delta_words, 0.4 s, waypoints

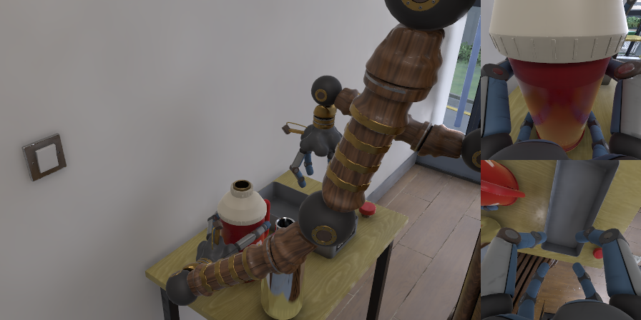R 227 754 1185, 0 100 1, 94 0 34, 83, tips 0 -51 179, 52 0 179, 0 51 179, -51 0 179. L -2 869 1047, 50 18 85, 68 -69 -25, 165, tips 0 93 180, 90 -5 180, 6 -92 180, -88 5 180. Base. Camera 981, 0 50 87, 100 1 0

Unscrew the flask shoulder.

R left 113 up 79 near 66 ccw 3t500500500i500500500m500500500r499500501 L right 1 tipaway 0 close 15t503467501i451533493m467553493r552468491
